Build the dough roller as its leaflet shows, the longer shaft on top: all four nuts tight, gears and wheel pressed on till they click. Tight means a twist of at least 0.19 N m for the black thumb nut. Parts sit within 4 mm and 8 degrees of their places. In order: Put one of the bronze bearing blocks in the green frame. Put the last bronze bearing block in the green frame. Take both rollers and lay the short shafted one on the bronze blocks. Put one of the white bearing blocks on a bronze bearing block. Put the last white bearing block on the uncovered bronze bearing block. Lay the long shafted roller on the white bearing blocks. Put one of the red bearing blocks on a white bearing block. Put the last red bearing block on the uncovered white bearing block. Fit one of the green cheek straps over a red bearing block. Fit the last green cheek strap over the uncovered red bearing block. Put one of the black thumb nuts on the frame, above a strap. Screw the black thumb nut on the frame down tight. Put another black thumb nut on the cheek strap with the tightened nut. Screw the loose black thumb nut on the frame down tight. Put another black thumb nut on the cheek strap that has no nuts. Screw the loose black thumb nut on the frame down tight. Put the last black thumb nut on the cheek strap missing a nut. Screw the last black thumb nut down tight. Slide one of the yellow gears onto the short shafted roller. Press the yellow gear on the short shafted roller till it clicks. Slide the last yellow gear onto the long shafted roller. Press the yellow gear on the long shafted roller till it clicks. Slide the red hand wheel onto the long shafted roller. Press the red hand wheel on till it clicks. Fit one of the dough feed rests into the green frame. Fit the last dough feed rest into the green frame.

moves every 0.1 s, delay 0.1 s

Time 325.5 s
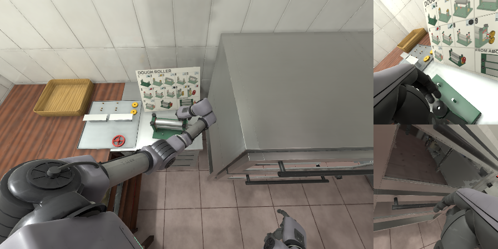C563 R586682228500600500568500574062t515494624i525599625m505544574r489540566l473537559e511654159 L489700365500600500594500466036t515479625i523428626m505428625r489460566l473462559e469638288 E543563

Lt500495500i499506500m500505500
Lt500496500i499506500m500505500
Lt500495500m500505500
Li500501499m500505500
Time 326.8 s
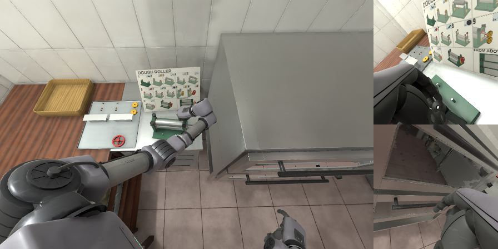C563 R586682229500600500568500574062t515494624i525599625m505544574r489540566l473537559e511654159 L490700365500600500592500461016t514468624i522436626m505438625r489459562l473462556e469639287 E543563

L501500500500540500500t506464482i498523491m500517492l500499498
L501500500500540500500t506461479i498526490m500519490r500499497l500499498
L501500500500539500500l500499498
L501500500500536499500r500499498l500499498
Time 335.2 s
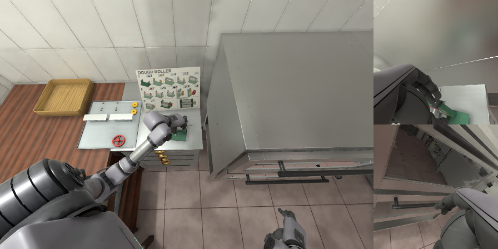C563 R586682228500600500568500574096t515488623i526606624m505606625r489540566l473537559e511654159 L481684333501600501424501435033t515477624i523429626m505429626r489460566l473463559e413653257 E543563

L496497488499494501500
hold
hold
hold
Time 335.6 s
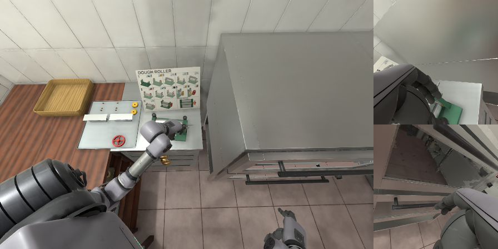C563 R586682228500600500568500574096t515488623i526606624m505606625r489540566l473537559e511654159 L479682326500600500433500426033t515477624i523429626m505429626r489460566l473463559e415654246 E543563

hold
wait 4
B497501500
B488503500
B475507500
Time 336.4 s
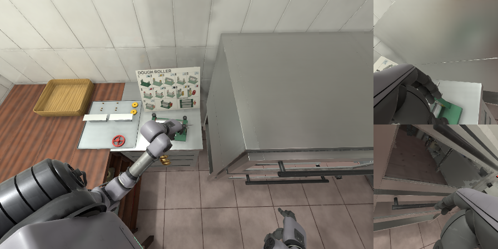C563 R586682228500600500568500574096t515488623i526606624m505606625r489540566l473537559e511654159 L479682327500600500432500426033t515477624i523429626m505429626r489460566l473463559e415654246 E543563

B462510500
B452512500
B445514500
B441516500
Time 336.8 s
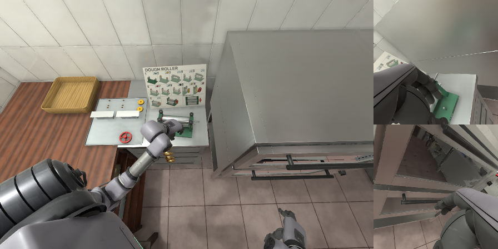C563 R585680225500600500569500572096t515488623i526606624m505606625r489540566l473537559e509652157 L479680325500600500431500428033t515477624i523429626m505429626r489460566l473463559e415652246 E543563

B440516500
B442515500
B448513500
B455512500
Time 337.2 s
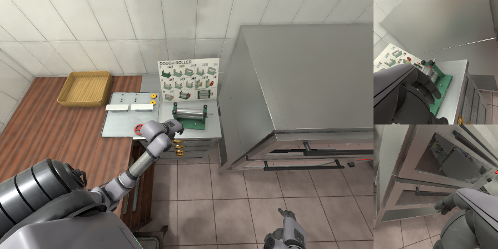C562 R593677229500600500568500573096t515488623i526606624m505606625r489540566l473537559e518649160 L486677327500600500432500427033t515477624i523429626m505429626r489460566l473463559e423649248 E543563

B466509500
B477506500
hold
B500500503
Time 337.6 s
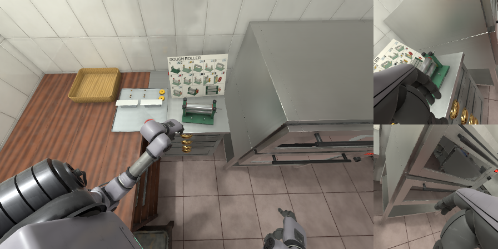C563 R591680225500600500569500572096t515488623i526606624m505606625r489540566l473537559e516652157 L485680325500600500431500427033t515477624i523429626m505429626r489460566l473463559e421652246 E543563

B505500508
B507500515
B510500523
B513500529
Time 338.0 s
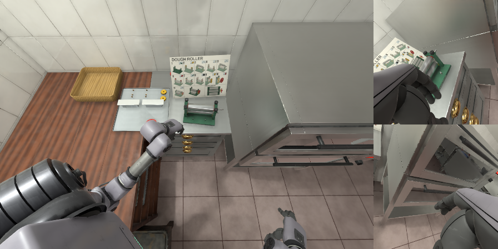C563 R592680227500600500568500573096t515488623i526606624m505606625r489540566l473537559e517653158 L486680326500600500432500427033t515477624i523429626m505429626r489460566l473463559e422652246 E543563

B516501535
B518501541
B521501548
B524501554
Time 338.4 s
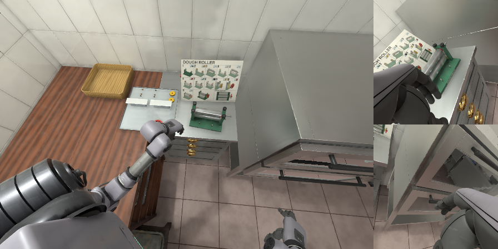C563 R593681228500600500567500574096t515488623i526606624m505606625r489540566l473537559e519653159 L485681326500600500433500426033t515477624i523429626m505429626r489460566l473463559e423653246 E543563

B526501559
B528502563
B530502567
B532502571
